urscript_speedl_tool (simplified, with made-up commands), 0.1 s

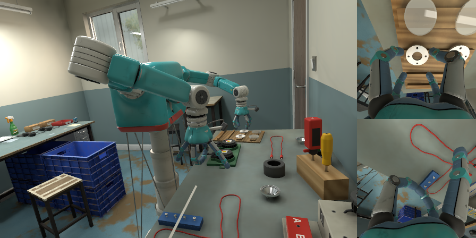R 33 302 646, -2 100 -1, -53 -1 -85, 0, tips 0 -6 110, 86 0 116, 0 5 110, -86 0 116. L 348 401 1314, -1 100 0, 29 0 -96, 69, tips 0 41 123, 41 0 123, 0 -41 123, -41 0 123. Base. Camera 453, -3 23 97, 99 13 0

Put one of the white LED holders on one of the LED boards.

right: speedl(in_tool([0.000, 0.000, 0.000, 0.00, 0.00, 0.00]), a=5)
right: rq_move(254)
right: set_thumb([0.000, 0.000, 0.000])
right: set_index([0.000, 0.000, 0.000])
right: set_middle([0.000, 0.000, 0.000])
right: set_ring([0.000, 0.000, 0.000])
left: speedl(in_tool([0.014, 0.020, 0.067, 0.00, 0.00, -0.04]), a=5)
left: rq_move(116)
left: set_thumb([0.000, 0.000, 0.000])
left: set_index([0.000, 0.000, 0.000])
left: set_middle([0.000, 0.000, 0.000])
left: set_ring([0.000, 0.000, 0.000])
set_base([0.000, 0.000, 0.00])
